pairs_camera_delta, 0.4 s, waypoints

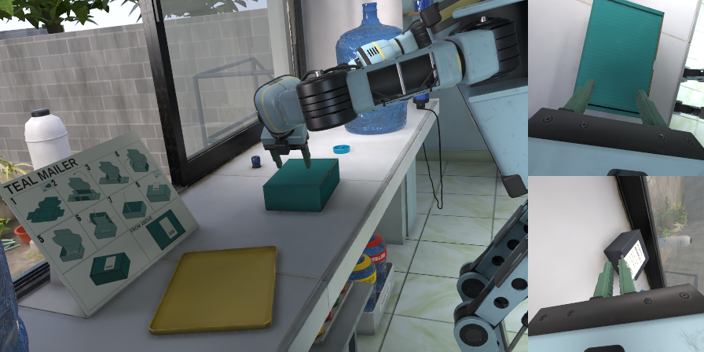R 161 -231 1900, -58 57 58, -59 -79 18, 11. L 79 -34 1359, 26 66 70, 93 1 -36, 70. Base. Camera 524, -11 -94 -31

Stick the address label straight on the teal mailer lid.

R: position x=+19 y=-23 z=+45 rotation rx=+7.2 ry=+0.4 rz=+1.8 grip=+25 | L: position x=+0 y=+0 z=+0 | base forward=+0 left=+0 turn_left=+0.0
